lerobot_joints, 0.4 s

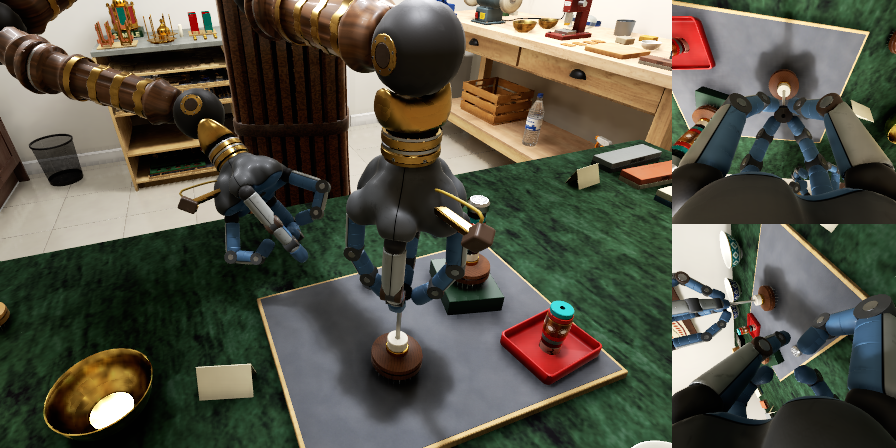R joints 33 71 -111 105 22 -36 -81, 721 106 123, 53 59 -62, -80 11 -58, 15, tips 0 0 178, 35 0 132, 0 34 132, -34 0 132. L joints -30 77 86 64 -76 -87 130, 851 250 163, 0 0 -100, 96 -29 0, 23, tips 0 21 179, 22 0 179, 0 -22 179, -21 0 179. Torso joints 420. Base. Camera 1256 190 527, -83 -4 -55, -2 100 -3
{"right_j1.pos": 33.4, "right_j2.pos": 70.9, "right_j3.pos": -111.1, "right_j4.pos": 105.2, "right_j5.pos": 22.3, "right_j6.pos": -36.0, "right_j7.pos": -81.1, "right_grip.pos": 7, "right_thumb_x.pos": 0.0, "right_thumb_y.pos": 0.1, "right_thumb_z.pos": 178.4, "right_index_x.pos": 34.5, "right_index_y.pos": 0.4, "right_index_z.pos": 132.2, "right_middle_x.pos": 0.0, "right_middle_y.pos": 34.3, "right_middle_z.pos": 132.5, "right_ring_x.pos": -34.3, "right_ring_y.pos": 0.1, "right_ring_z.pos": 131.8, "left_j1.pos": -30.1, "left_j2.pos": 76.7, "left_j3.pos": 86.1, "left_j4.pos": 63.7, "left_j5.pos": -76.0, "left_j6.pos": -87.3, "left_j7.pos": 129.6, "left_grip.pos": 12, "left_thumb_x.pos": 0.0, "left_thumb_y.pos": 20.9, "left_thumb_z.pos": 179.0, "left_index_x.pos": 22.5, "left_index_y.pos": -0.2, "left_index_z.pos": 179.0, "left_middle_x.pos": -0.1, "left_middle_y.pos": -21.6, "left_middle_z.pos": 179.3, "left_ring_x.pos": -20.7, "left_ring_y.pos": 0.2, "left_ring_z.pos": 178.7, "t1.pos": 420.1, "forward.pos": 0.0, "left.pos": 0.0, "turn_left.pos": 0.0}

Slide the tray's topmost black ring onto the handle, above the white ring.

{"right_j1.pos": 33.4, "right_j2.pos": 70.9, "right_j3.pos": -111.1, "right_j4.pos": 105.1, "right_j5.pos": 22.3, "right_j6.pos": -36.0, "right_j7.pos": -81.2, "right_grip.pos": 7, "right_thumb_x.pos": 0.0, "right_thumb_y.pos": 0.1, "right_thumb_z.pos": 178.4, "right_index_x.pos": 34.6, "right_index_y.pos": 0.4, "right_index_z.pos": 132.1, "right_middle_x.pos": 0.0, "right_middle_y.pos": 34.4, "right_middle_z.pos": 132.4, "right_ring_x.pos": -34.4, "right_ring_y.pos": 0.1, "right_ring_z.pos": 131.7, "left_j1.pos": -29.2, "left_j2.pos": 73.8, "left_j3.pos": 86.7, "left_j4.pos": 61.1, "left_j5.pos": -74.0, "left_j6.pos": -84.8, "left_j7.pos": 130.8, "left_grip.pos": 4, "left_thumb_x.pos": 0.0, "left_thumb_y.pos": 16.6, "left_thumb_z.pos": 177.0, "left_index_x.pos": 17.5, "left_index_y.pos": -0.2, "left_index_z.pos": 177.0, "left_middle_x.pos": -0.4, "left_middle_y.pos": -14.8, "left_middle_z.pos": 176.4, "left_ring_x.pos": -15.2, "left_ring_y.pos": 0.7, "left_ring_z.pos": 176.0, "t1.pos": 420.1, "forward.pos": 0.0, "left.pos": 0.0, "turn_left.pos": 0.0}
